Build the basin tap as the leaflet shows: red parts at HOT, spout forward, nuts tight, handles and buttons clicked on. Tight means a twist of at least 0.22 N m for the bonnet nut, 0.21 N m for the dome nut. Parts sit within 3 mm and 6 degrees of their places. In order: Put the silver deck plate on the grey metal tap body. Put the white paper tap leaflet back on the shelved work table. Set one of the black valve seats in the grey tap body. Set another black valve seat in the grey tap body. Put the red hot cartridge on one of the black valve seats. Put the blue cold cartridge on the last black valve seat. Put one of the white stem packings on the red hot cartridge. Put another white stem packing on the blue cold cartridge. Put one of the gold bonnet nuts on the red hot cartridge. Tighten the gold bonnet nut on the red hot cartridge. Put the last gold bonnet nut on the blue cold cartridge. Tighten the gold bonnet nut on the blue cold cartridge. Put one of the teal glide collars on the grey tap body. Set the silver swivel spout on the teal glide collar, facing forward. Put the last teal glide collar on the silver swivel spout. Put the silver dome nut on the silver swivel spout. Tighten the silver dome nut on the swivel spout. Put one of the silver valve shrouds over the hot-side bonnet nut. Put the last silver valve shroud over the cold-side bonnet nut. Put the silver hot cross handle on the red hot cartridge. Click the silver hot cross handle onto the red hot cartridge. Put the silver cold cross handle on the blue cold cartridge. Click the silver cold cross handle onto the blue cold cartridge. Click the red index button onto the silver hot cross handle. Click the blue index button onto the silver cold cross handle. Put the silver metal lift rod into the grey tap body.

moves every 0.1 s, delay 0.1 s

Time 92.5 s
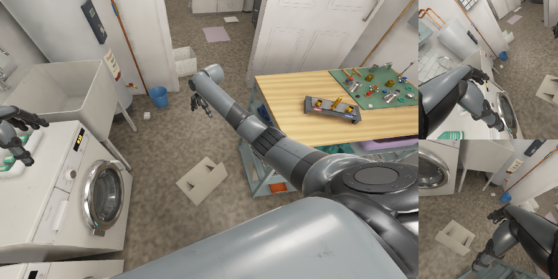C555 R490646398519597482431526568096t517487622i529606623m506607625r482607621e542596315 L392583308500600500535500406096t517511622i529395624m506395625r482395621e380578209 E480555

R500511500e500512500 L500511500e500512500
R500514500e500514500 L500514500e500514500
R500517500e500517500 L500517500e500517500
R500520500e500519500 L500520500e500520499
R500523500e499521500 L500523500e501521498
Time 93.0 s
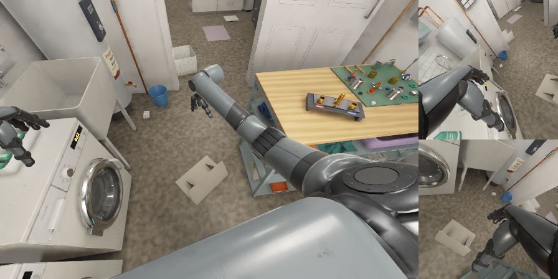C555 R490646398519597482431526568096t517487622i529606623m506607625r482607621e542596315 L392583308500600500535500406096t517511622i529395624m506395625r482395621e380578209 E480555

R500524500e499521500 L500524500e501522498
R500523500e500521500 L500523500e501522499
R500521500e500521500 L501521500e500521499
R500520500e500521500 L501520500e500520500
R500520500e500521500 L500520500e500521500
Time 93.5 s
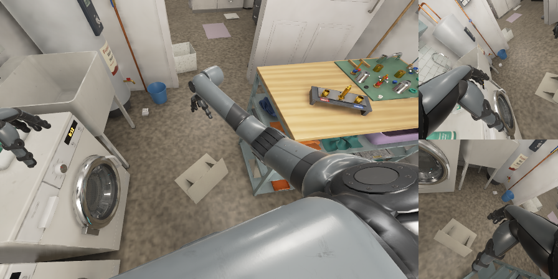C555 R490647398519597482431526568096t517487622i529606623m506607625r482607621e542596314 L392584308500600500535500406096t517511622i529395624m506395625r482395621e381578208 E480555

R500521500e500521500 L500521500e500521499
R500520500e500521500 L500521500e500521499
R500520500e500521500 L500521500e500521499
R500521500e500521500 L500521499e500521499
R500521500e500521500 L500520499e500521500
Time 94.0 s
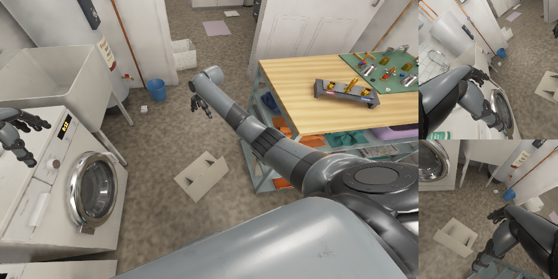C555 R489647398519597482431526568096t517487622i529606623m506607625r482607621e542596314 L392584308500600500535500406096t517511622i529395624m506395625r482395621e381578208 E480555

R500521500e500521500 L500520500e500521500
R500520500e500521500 L501520500e500521500
R500520500e501521500 L501520500e500521500
R500521500e500521500 L500521500e500521500
R501521500e500521500 L500521500e500522500
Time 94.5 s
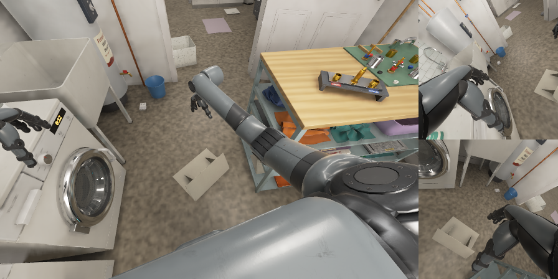C555 R489647398519597482431526568096t517487622i529606623m506607625r482607621e542596315 L392584308500600500535500406096t517511622i529395624m506395625r482395621e380578208 E480555

R500520500e500521500 L500520500e500521500
R500521500e500521500 L500521500e500521499
R500521500e500521500 L500521500e500521499
R500520500e500521500 L500520500e500521500
R500521500e500521500 L500521500e500521500
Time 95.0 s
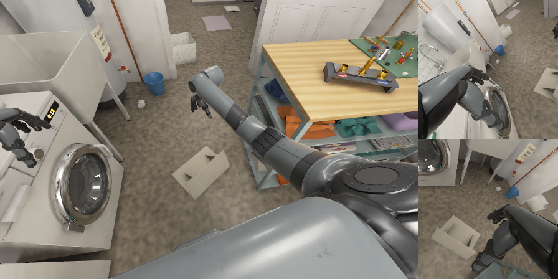C555 R489647398519597482431526568096t517487622i529606623m506607625r482607621e542596315 L392584308500600500535500406096t517511622i529395624m506395625r482395621e381578208 E480555

R500521500e500521500 L500521500e500521499
R500520499e501521500 L500520500e500521500
R500520500e500521500 L500520500e500521500
R501522500e500521500 L500522500e500522499
R500520500e500521500 L500521500e500521499
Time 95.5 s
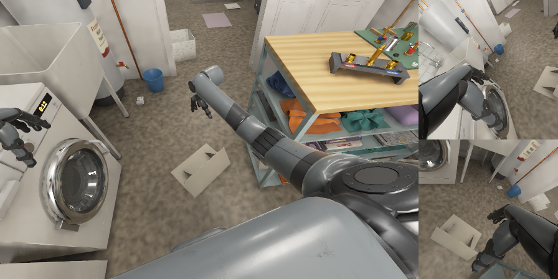C555 R489647398519597482431526568096t517487622i529606623m506607625r482607621e542596315 L392584308500600500535500406096t517511622i529395624m506395625r482395621e380578208 E480555

R500520500e500521500 L501520500e500521500
R500520500e500521500 L501520500e500521500
R500521500e500521500 L500521500e500521499
R500521500e500521500 L500521500e500521499
R500522500e500521500 L500522499e500522499
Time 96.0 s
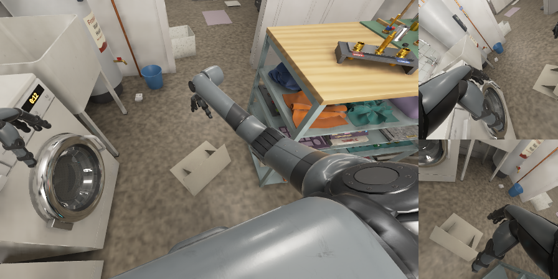C555 R489647398519597482431526568096t517487622i529606623m506607625r482607621e542596315 L392584308500600500535500406096t517511622i529395624m506395625r482395621e380578208 E480555

R500521500e500521500 L500521500e500522499
R500520500e500521500 L500520500e500521500
R500520500e500521500 L500520500e500521500
R500521500e500521500 L500521500e500521500
R500521500e500521500 L500521500e500521500
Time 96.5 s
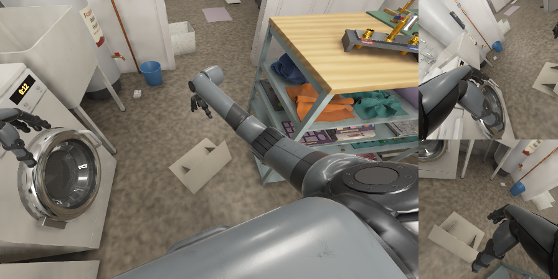C555 R489647398519597482431526568096t517487622i529606623m506607625r482607621e542596315 L392584308500600500535500406096t517511622i529395624m506395625r482395621e380578208 E480555

R500520500e501521500 L500520500e500521500
R500517500e501521500 L500517500e499520501
R501513500e501520500 L500513500e499518502
R500510500e500514500 L500510500e499513501
R500507499e500508500 L500507500e500508500
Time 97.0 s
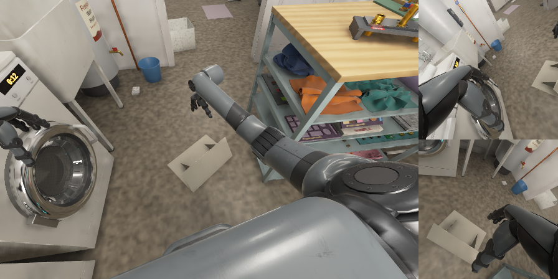C555 R489646398518597482431526568096t517487622i529606623m506607625r482607621e542596315 L392583308500600500535500406096t517511622i529395624m506395625r482395621e380578209 E480555

R500504499e500503500
hold
hold
hold
R500501500 L500502499
R500504500e500504500 L500504499e500504499
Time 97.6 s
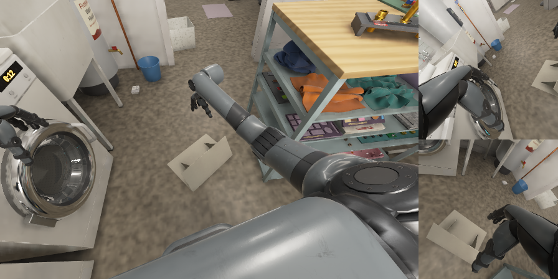C555 R489646398519597482431526568096t517487622i529606623m506607625r482607621e542596315 L392583308500600500535500406096t517511622i529395624m506395625r482395621e380578209 E480555

R500508500e500508500 L500507500e500508500
R500511500e500512500 L500511501e500512500
R500514500e500515500 L500515500e500515500
R500518500e500518500 L500518500e500518499
R500521500e500520500 L500521500e500520499
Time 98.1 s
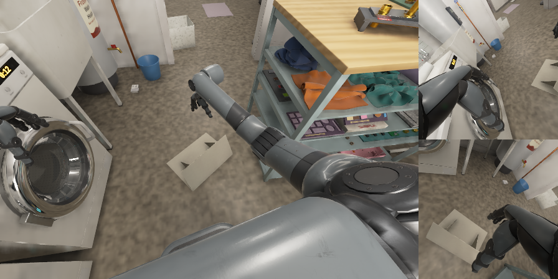C555 R489646398519597482431526568096t517487622i529606623m506607625r482607621e542596315 L392583308500600500535500406096t517511622i529395624m506395625r482395621e380578209 E480555

R500524500e499521500 L500524500e501522498
R500525500e499521500 L501525500e501522498
R500523500e500521500 L501523500e501522498
R500520500e500520500 L500521500e500521499
R500520500e500520500 L500520500e500520499
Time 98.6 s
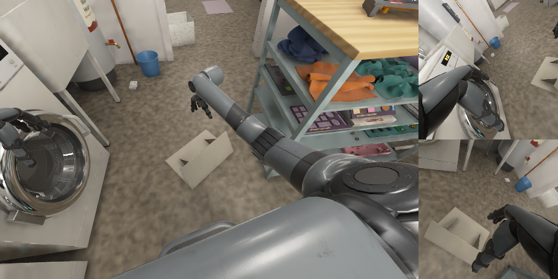C555 R489647398519597482431526568096t517487622i529606623m506607625r482607621e542597315 L392584308500600500535500406096t517511622i529395624m506395625r482395621e381579208 E480555

R500520500e500520500 L500520500e500520499
R500519500e500520500 L500519500e500520500
R500520500e500520500 L500520500e500521500
R500520500e500520500 L500520500e500520500
R500521500e500520500 L500521500e500520499
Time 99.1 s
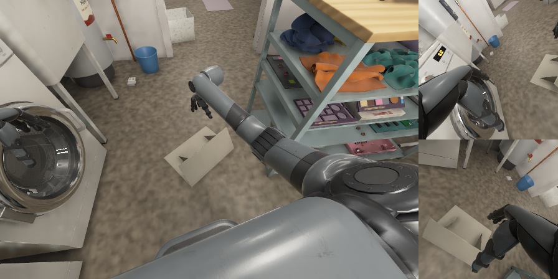C555 R489647398519597482431526568096t517487622i529606623m506607625r482607621e542596315 L392584308500600500535500406096t517511622i529395624m506395625r482395621e381578208 E480555

R500520500e500520500 L500520500e500520499
R500519500e500520500 L500520500e500520500
R500519500e500520500 L501519500e500520500
R500519500e500520500 L501519500e500520500
R500519500e500520500 L500519500e500520500
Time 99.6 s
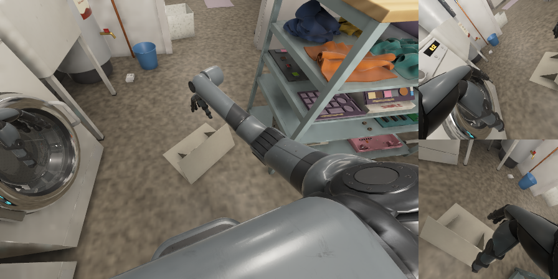C555 R489648398519597482431526568096t517487622i529606623m506607625r482607621e542596315 L392585308500600500535500406096t517511622i529395624m506395625r482395621e381578208 E480555

R500519500e500520500 L500519500e500520500
R500519500e500520500 L500519500e500520499
R500521500e500520500 L500521500e500520499
R500521500e500520500 L500521499e500521499
R500520500e500520500 L500520500e500521500
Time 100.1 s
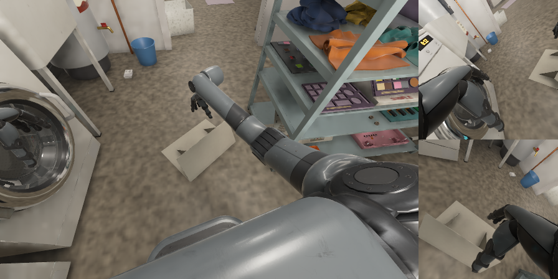C555 R489647398519597482431526568096t517487622i529606623m506607625r482607621e542596315 L392584308500600500535500406096t517511622i529395624m506395625r482395621e380578208 E480555

R500519500e500520500 L500520500e500520500
R500519500e500520500 L500519500e500520500
R500520500e500520500 L500519500e500520500
R500520500e500520500 L500520500e500520499
R500520500e500520500 L500521500e500520499
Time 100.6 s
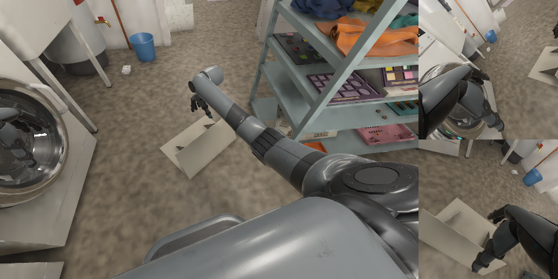C555 R489647398519597482431526568096t517487622i529606623m506607625r482607621e542596315 L392584308500600500535500406096t517511622i529395624m506395625r482395621e381578208 E480555

R500519500e500520500 L500519500e500520500
R500520500e500520500 L500519500e500520500
R500520500e500520500 L500520500e500520499
R500519500e501520500 L500519500e500520500
R500520500e501521500 L500520500e500520500
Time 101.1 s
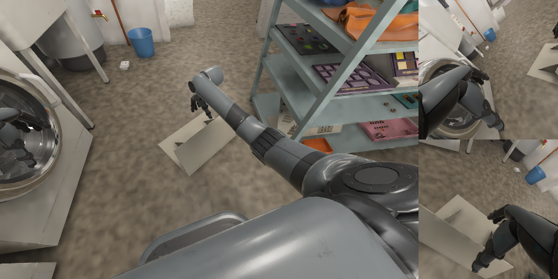C555 R489647398519597482431526568096t517487622i529606623m506607625r482607621e542596315 L392584308500600500535500406096t517511622i529395624m506395625r482395621e381578208 E480555

R501520500e500521500 L500520500e500521500
R501519500e500521500 L500519500e500520500
R500516500e501520500 L501515500e499519501
R500512500e501517501 L500512500e499516502
R500508500e500511501 L500508500e500511501
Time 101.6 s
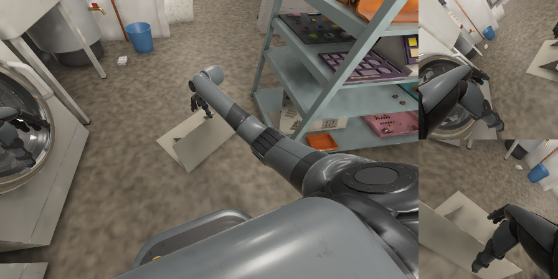C555 R490647398519597482431526568096t517487622i529606623m506607625r482607621e542596315 L392583308500600500535500406096t517511622i529395624m506395625r482395621e380578209 E480555

R500504500e500504500 L500504500
hold
hold
hold
R501505498t500505501i499495501m500494500r500495500
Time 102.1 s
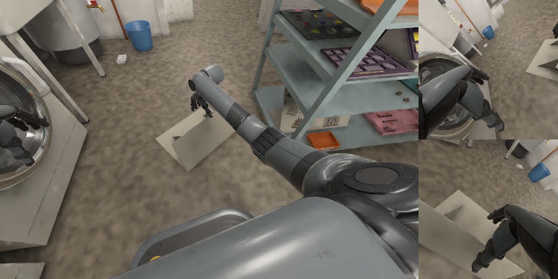C555 R490646398519597482431526568096t517487622i529606623m506607625r482607621e542596315 L392583308500600500535500406096t517511622i529395624m506395625r482395621e380578209 E480555

R501510497t500511502i499489501m500489500r501489500
R502516495i499489501m500488500r501488500
R504520494t500512501i499488500m500488500r501489500
R504520495t500511500i499488500m500488500r501488500
R503516496500499500500t500510500i499488500m500488500r501488500
